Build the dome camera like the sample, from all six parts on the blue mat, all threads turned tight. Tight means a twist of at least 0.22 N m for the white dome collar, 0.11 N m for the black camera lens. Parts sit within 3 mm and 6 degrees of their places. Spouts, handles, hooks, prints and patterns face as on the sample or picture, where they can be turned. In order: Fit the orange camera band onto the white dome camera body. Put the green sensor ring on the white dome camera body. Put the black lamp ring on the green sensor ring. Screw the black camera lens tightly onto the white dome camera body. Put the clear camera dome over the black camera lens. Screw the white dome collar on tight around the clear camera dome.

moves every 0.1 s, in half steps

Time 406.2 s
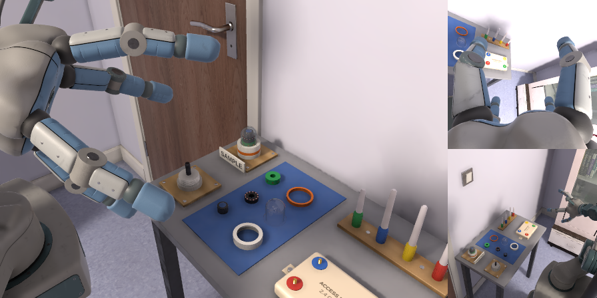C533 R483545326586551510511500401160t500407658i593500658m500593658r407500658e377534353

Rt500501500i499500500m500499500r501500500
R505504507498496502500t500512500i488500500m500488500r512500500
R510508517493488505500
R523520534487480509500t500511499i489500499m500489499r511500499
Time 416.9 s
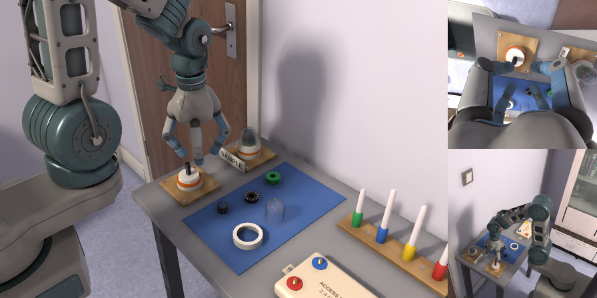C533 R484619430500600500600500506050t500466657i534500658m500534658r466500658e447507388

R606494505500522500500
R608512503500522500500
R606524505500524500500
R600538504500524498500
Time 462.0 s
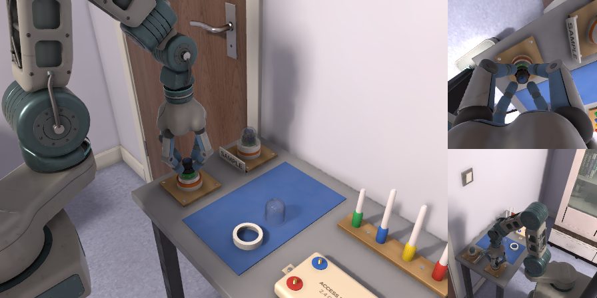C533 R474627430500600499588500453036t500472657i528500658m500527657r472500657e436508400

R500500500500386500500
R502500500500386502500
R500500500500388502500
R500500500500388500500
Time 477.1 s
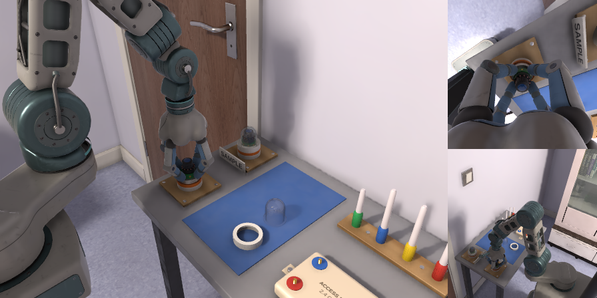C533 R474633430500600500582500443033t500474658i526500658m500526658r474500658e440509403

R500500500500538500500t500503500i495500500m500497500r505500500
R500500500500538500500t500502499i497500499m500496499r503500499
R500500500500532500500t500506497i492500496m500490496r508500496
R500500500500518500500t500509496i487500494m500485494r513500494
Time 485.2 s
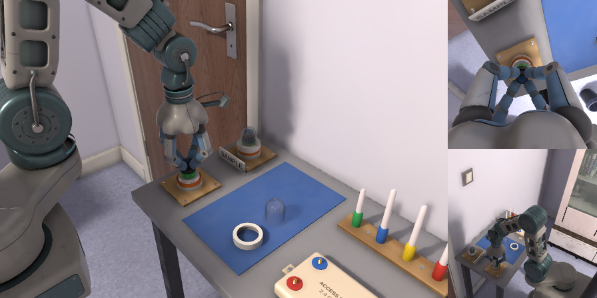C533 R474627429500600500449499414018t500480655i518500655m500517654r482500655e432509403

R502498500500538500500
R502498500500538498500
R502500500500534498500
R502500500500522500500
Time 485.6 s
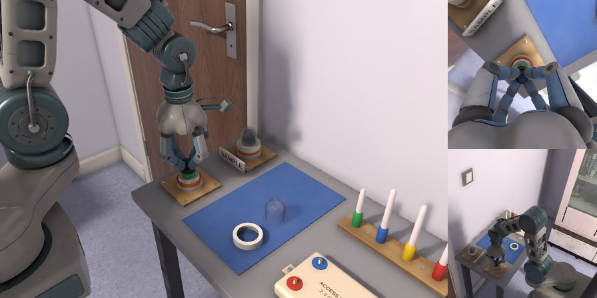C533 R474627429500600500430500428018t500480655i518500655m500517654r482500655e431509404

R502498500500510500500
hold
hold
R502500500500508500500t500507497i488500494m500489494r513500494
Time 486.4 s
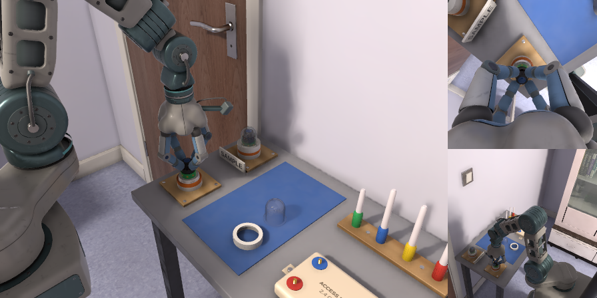C533 R474627429500600500425500434025t500477655i521500655m500521655r477500656e432509404

R500498500500490500500t500483502i519500502m500521502r480500501
R500488498500486500500t500486502r484500501
R504474496500482500500t500491501i510500501m500511501
R520460486500474500500i505500500
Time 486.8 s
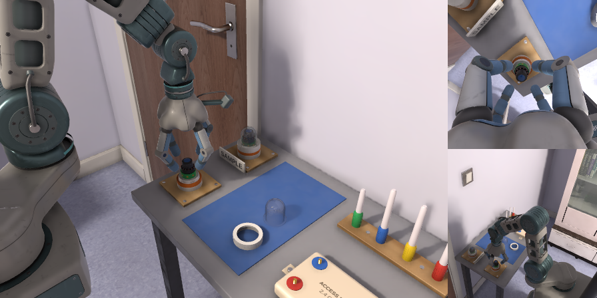C533 R475623429500600500434500425060t500461657i538500657m500540657r460500657e430508403

R539454476500466500500
R560462462500462500500
R577476452500462500500
R586492444500462502500
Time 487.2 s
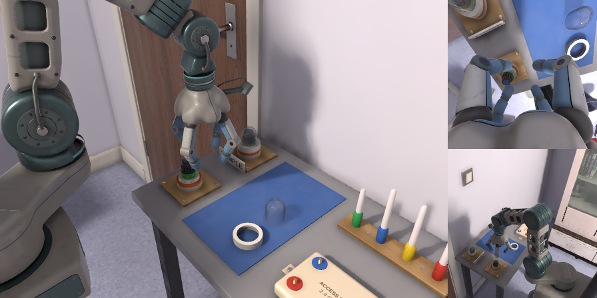C533 R488616420500600500456500410062t500460657i540500657m500540657r460500657e433508398

R588504443500462502500
R588512445500460500500
R586518444500460498500
R584522446500462498500
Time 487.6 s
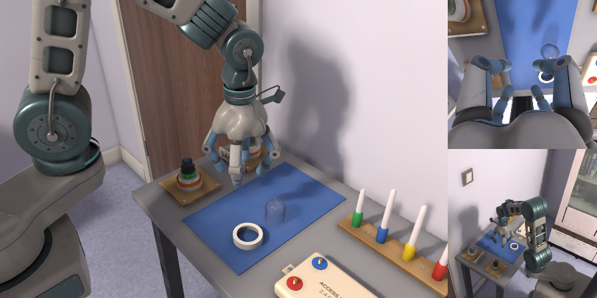C533 R507619408500600500484500401062t500460657i540500657m500540657r460500657e449510394

R580524450500462498500
R569526457500460498500
R554526465500462500500
R534522477500468500500
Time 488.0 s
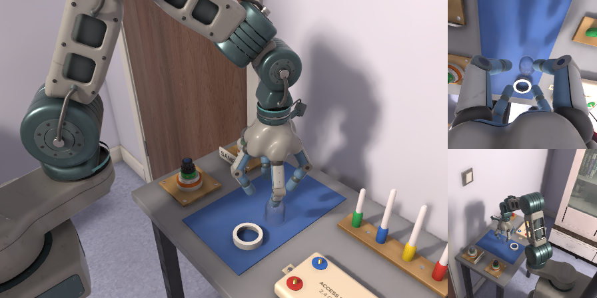C533 R520624400499600500512500401062t500460657i540500657m500540657r460500657e464513390

R519518488500476498500
R509510495500486498500
hold
R500500500
hold
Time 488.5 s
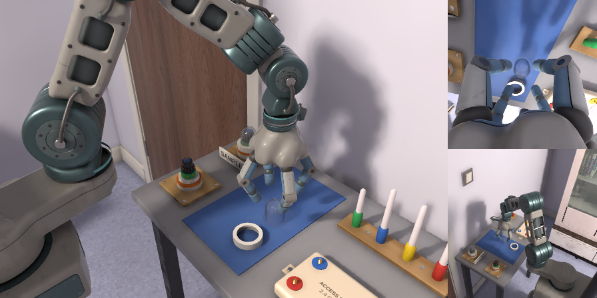C533 R522626399500600500520500402062t500460657i540500657m500540657r460500657e467515389

hold
R500508500
R500518500
R500534500
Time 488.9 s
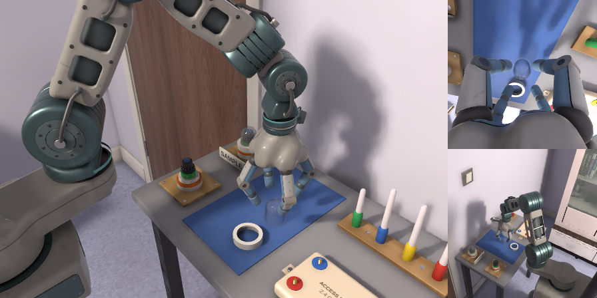C533 R522629399500600500520500402062t500460657i540500657m500540657r460500657e468515389

R500546500
R498548500
R498540500t500504500i496500500m500496500r504500500
R500526500
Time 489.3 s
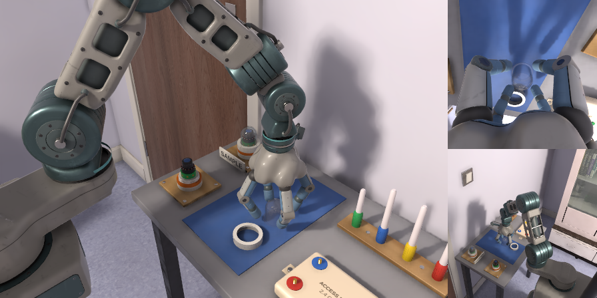C533 R521638399500600500520500402058t500462657i539500657m500539657r461500657e473519390

R500512500t500504500i496500500m500496500r504500500
Rt500504500i496500500m500496500r504500500
R500500498t500504500i496500500m500496500r504500500
Rt500504500i496500500m500496500r504500500
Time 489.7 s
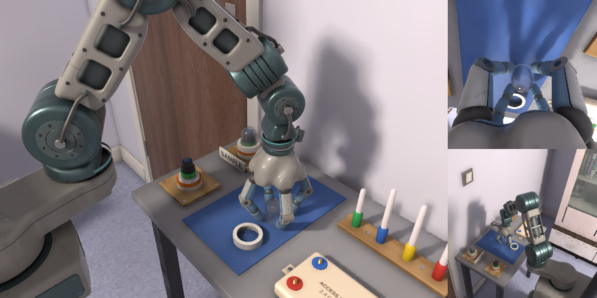C533 R522639398500600500520500402048t500467657i534500657m500534657r466500657e474520390

Rt500504500i496500500m500496500r504500500
Rt500504500i496500500m500496500r504500500
Rt500504500i496500500m500496500r504500500
Rt500504500i496500500m500496500r504500500
Rt500501500i501500500m500500501r499500500
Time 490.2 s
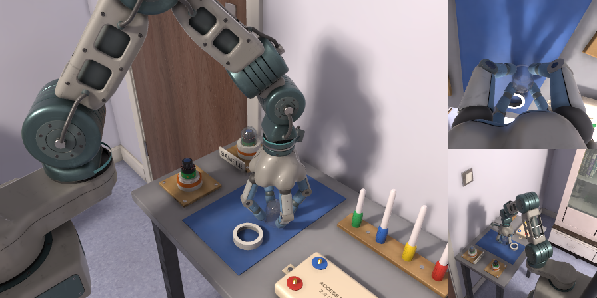C533 R522639398500600500520500402040t500471658i530500657m500530658r470500658e474520390

Rt500503498i496500498m500495498r504500498
Ri494500497m500493497r506500497
R500500502t500504499i493500498r507500498
R498488504500494500500i494500499
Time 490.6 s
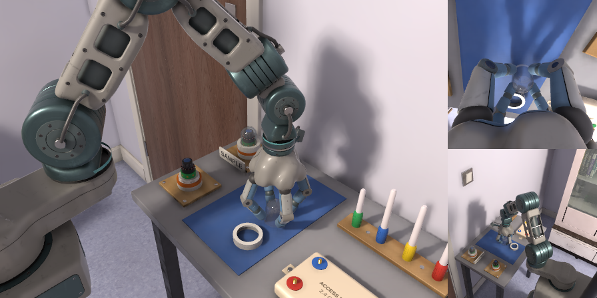C533 R522639399500600500521500402039t500472657i529500657m500530657r471500657e474520390

R491474507500486500500
R472460515500474500500
R453452529500464500500
R437450542500460500500
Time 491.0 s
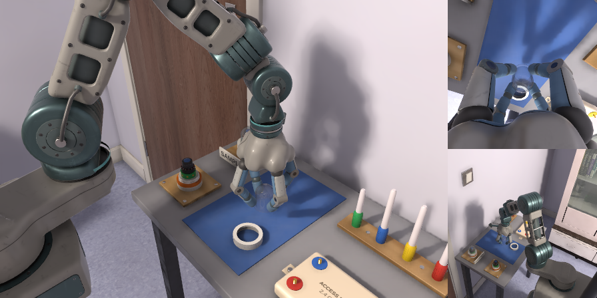C533 R515630403500600500540500409039t500472657i529500657m500530657r471500657e466515391

R427452547498460500500
R420458550498462502500
R418462552500460502500
R418466554500460502500
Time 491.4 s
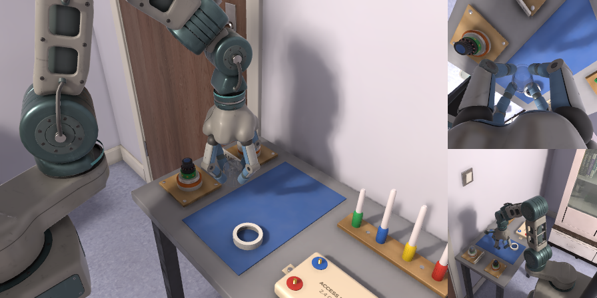C533 R498621414500600500565500424039t500472657i529500657m500530657r471500657e449509394

R416468554500460502500
R416474554500460502500
R420482552500462502500
R431492545500462500500
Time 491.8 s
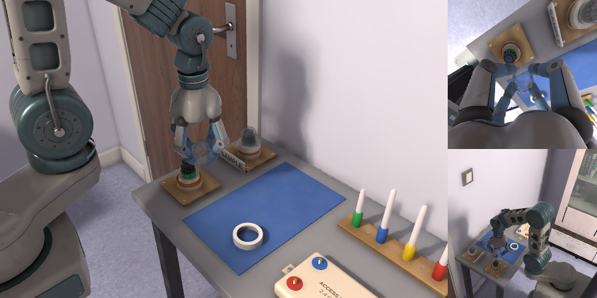C533 R481616425500600500584500446039t500472657i529500657m500530657r471500657e434507395

R442502536500462500500
R461510524500466502500
R481516512500474502500
R493512505500486502500
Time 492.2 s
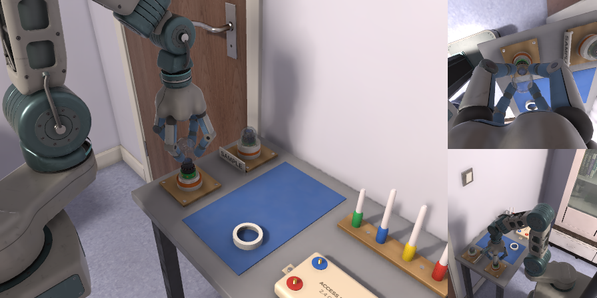C533 R474619430500600499594500466039t500472657i529500657m500530657r471500657e431507396

hold
R502500500502500500500
hold
hold
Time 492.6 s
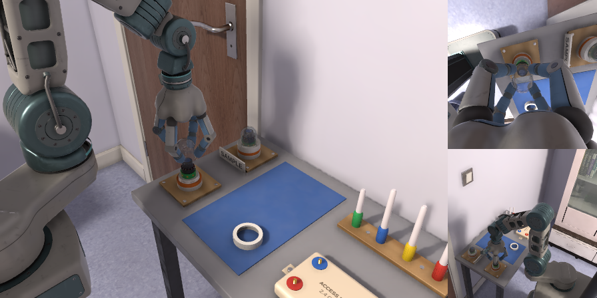C533 R474619430500600500594500467039t500472657i529500657m500530657r471500657e431507396

R500504500
R500512500
R500522500
R500528500
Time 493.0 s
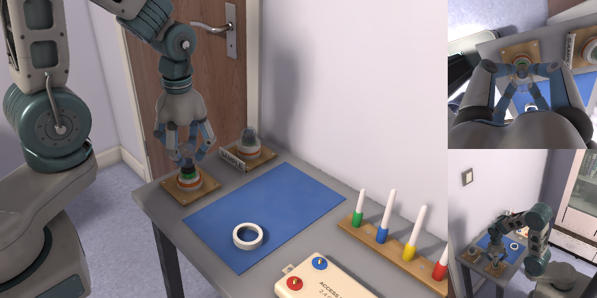C533 R474622430500600500594500466039t500472657i529500657m500530657r471500657e433507397

R500528500
R500524498
R500516498
R500512500
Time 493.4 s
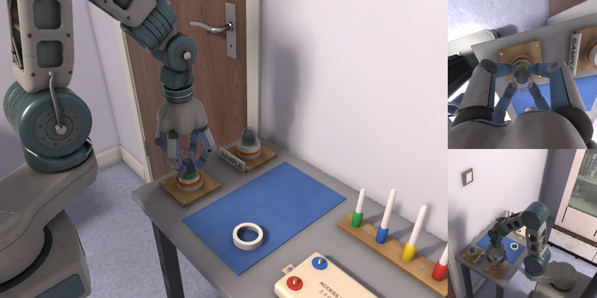C533 R474627430500600500594500466039t500472657i529500657m500530657r471500657e436508400

R500510500
R500512500
R500512500
R500512500
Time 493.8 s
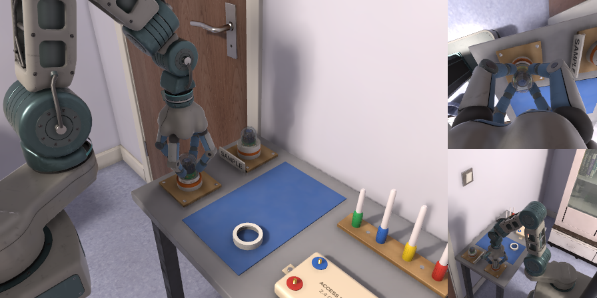C533 R474629430500600500594500466039t500472657i529500657m500530657r471500657e438508401

R500510500
R500508500
hold
hold
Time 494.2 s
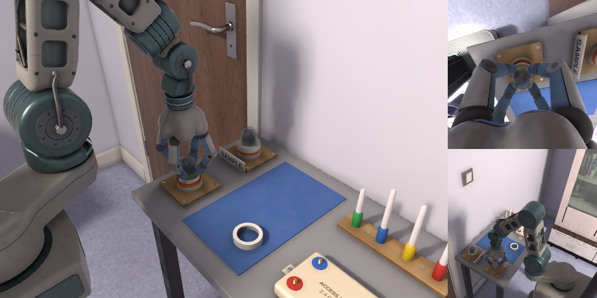C533 R474631430500600500594500466039t500472657i529500657m500530657r471500657e439509402

hold
Rt500502499i497500499m500497499r503500499
R500502500t500501500i499500500m500499500r499500500
Rt500498500i502500500m500502500r498500500
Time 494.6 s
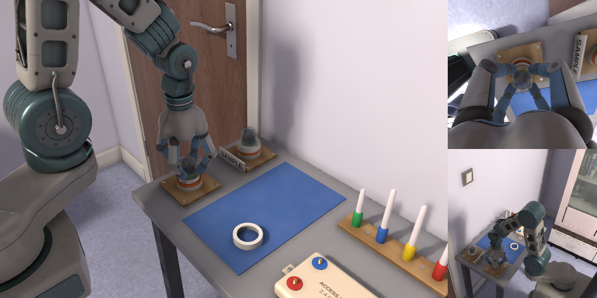C533 R474631430500600500594500466040t500471658i529500658m500531657r470500657e439509402

Rt500495500i505500500m500504500r496500500
R500500500t500488500i511500500m500511500r490500500
R500496500500498500500t500484500i515500500m500515500r486500500
R500484500500488500500t500488500m500511500
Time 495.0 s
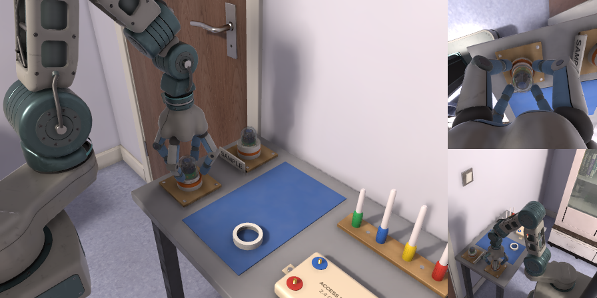C533 R474630430500600500595500468066t500457658i541500658m500542658r459500657e439509402

R500470500500474500500t500494500
R500450498500452500500t500499500
R502436496500436500500e461490464
R509440487500428500500
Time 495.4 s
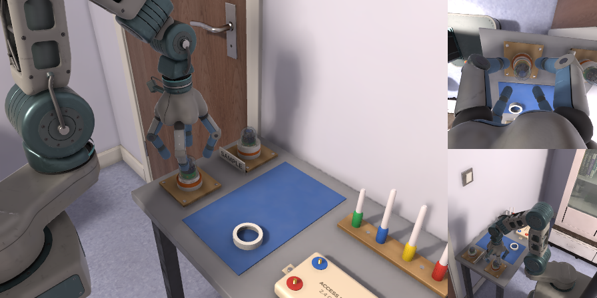C533 R474619429500600501600500505072t500454658i546500658m500546658r455500657e433507396

R521456472498426500500
R540480448498426500500
R553498429498426502500
R561516418500426502500
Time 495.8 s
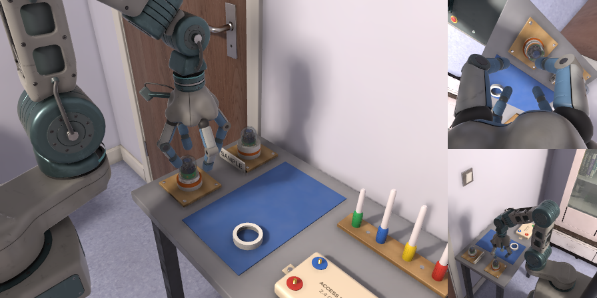C533 R483616418500600500583500556072t500454658i546500658m500546658r455500657e434506388

R563526416500426500500
R561534416500426500500
R561536418498424500500
R560542420498424500500
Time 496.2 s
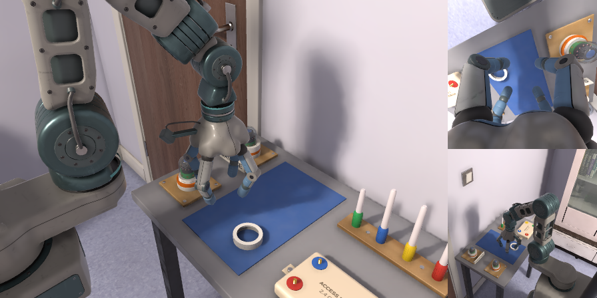C533 R496623400499600500542501591072t500454658i546500658m500546658r455500657e447507381

R556544425500426498500
R547542436500426498500
R540536448500428498500
R528530467500438500500
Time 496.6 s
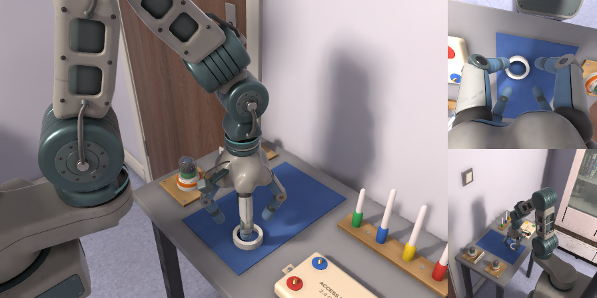C533 R505632387500600500490500600072t500454658i546500658m500546657r455500657e462509374

R514522481500452500500
R505512492500472498500
hold
hold
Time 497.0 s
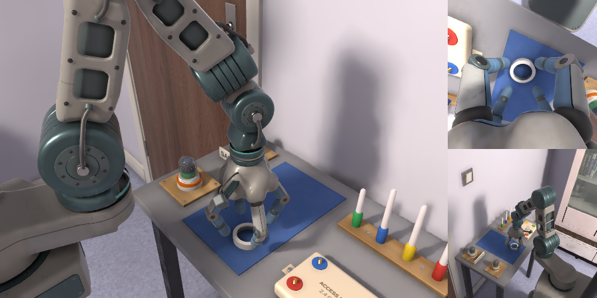C533 R506634385500600500473500596072t500454658i546500658m500546657r455500657e467510373

hold
R500508500
R498520500
R498528500
R500530500t500505500i495500500m500495500r505500500
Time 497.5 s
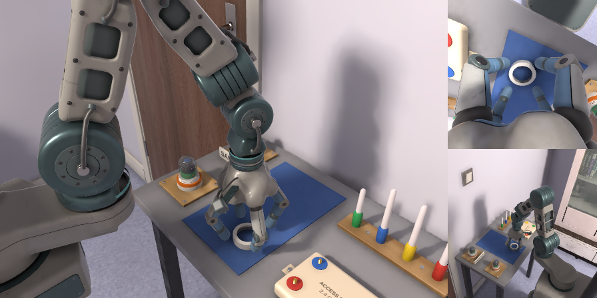C533 R506637385500600500473500596072t500454658i546500658m500546658r455500657e470511374

R500524500
R500514500t500505500i495500500m500495500
Rt500506500i495500500m500495500r504500500
Rt500505500i495500500m500495500r504500500
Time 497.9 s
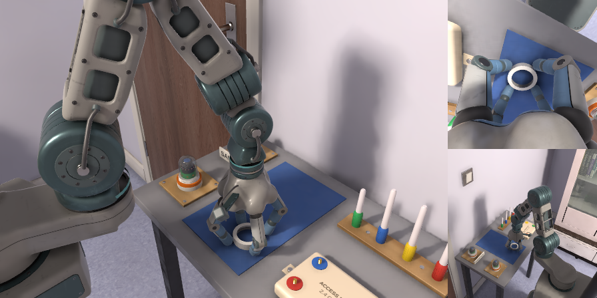C533 R506641385500600500473500596060t500461658i540500658m500540657r460500657e473512375

Rt500506500i495500500m500495500r504500500
Rt500501500i495500500m500499500r504500500
Rt500503499i497500499m500496499r502500499
Rt500506498i492500497m500491497r507500498
Rt500507497i490500496m500489496r509500497
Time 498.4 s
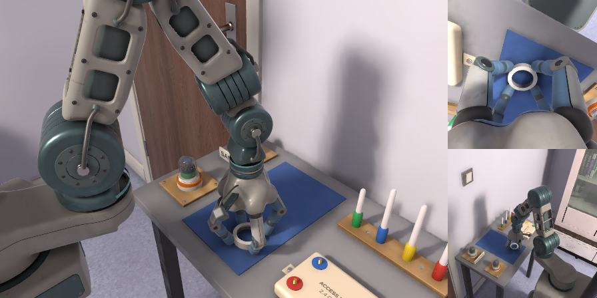C533 R506641385500600500473500596055t500464658i537500657m500538657r462500657e473512375

Ri491500497m500489497
R500498500500498500500m500490497
R500486502498486500500
R495472506498472500500
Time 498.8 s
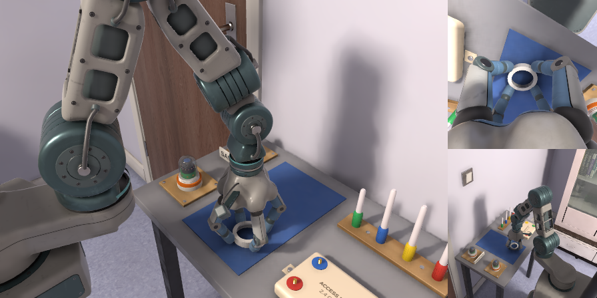C533 R506639386500600499467501594055t500464657i536500657m500538657r462500657e472512375

R486456519500448500500
R474444536500428502500
R462440554500420502500
R451444567500418500500
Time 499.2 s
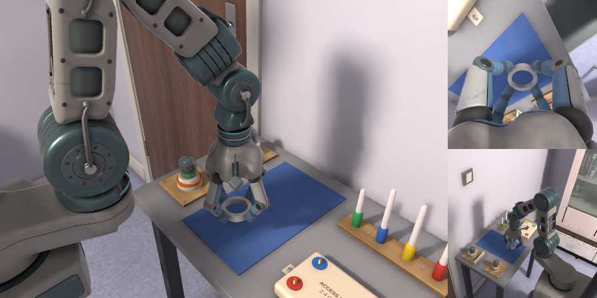C533 R500627394500600500425500566055t500464657i536500657m500538657r462500657e460508373

R446452573500418500500
R444456577500418502500
R444462579500420502500
R442468580500420502500
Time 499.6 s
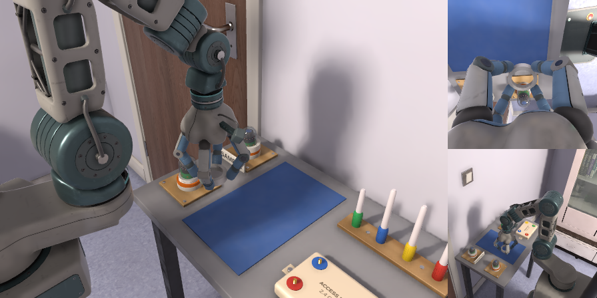C533 R488618411500600499401500512055t500464657i536500657m500538657r462500657e449506373

R442476580500418502500
R444482579500418502500
R451492567502420500500
R458504554502422500500
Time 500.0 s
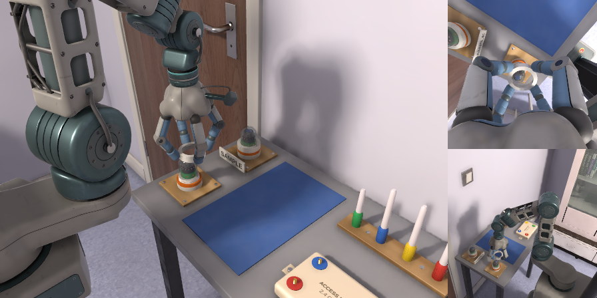C533 R477616426500600499412500453055t500464657i536500657m500538657r462500657e447506377

R474514536502432502500
R488516521500446502500e519504512
R495510506500470500500e516504502
hold
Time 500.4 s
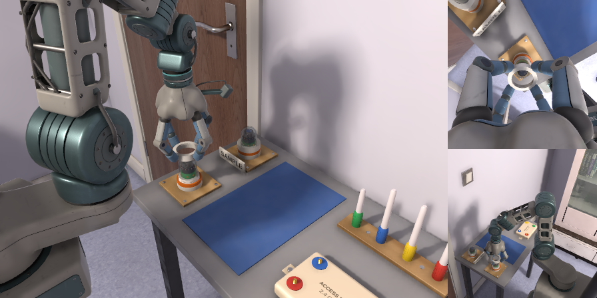C533 R474618430500600499431499427055t500464657i536500657m500538657r462500657e450507380

R500500500502500500500
hold
R502502500
R500508500
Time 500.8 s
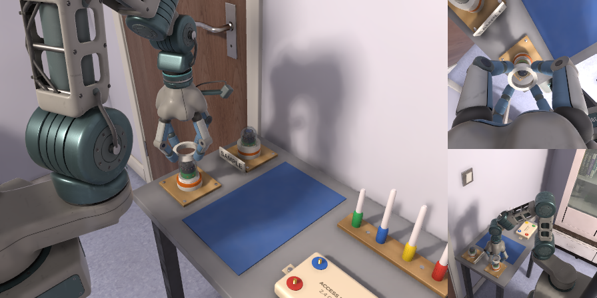C533 R475618430500600500431500427055t500464657i536500657m500538657r462500657e450507380

R498518500
R500528498e515506512
R502532500e518508516
R502530500
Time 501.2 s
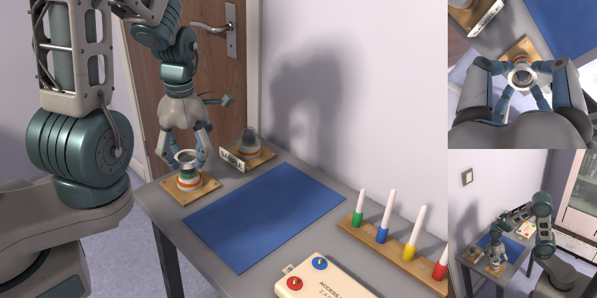C533 R475624430500600500431500428055t500464657i536500657m500538657r462500657e453508383

R500524502
R498514502
R498506500
R496502498
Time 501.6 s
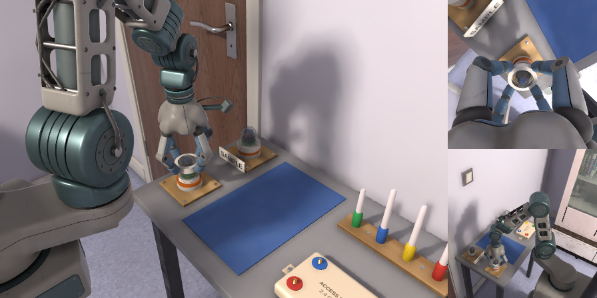C533 R474627430500600500431500428055t500464657i536500657m500538657r462500657e454509386

R498502496
hold
R504500498e509502493
R502500500
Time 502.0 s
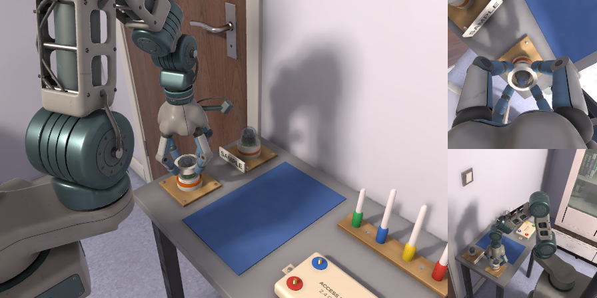C533 R474627430500600500431500428055t500464657i536500657m500538657r462500657e454509385

R500500500
hold
R500502502
R500506500
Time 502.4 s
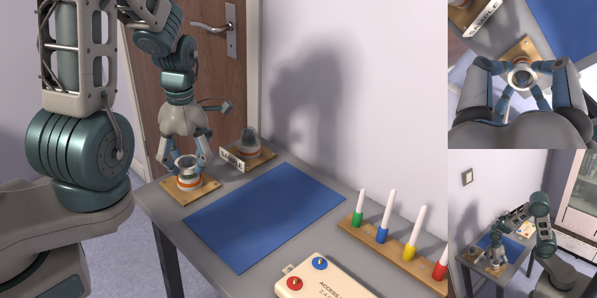C533 R474628430500600500431500428055t500464657i536500657m500538657r462500657e455509385

R500508500t500505499m499490497r509501497
Rm499490497r509501497
Rm499490497
Rt500506499m499490497
hold
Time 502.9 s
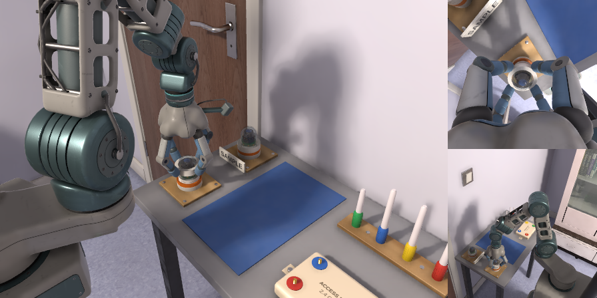C533 R474629430500600500431500428055t500464657i537500657m500538657r463500657e455510386

R500502500m499490497r509501498
R500508500m499490497r509501498
R500514500m499490497
R500516500m499490497r509501497
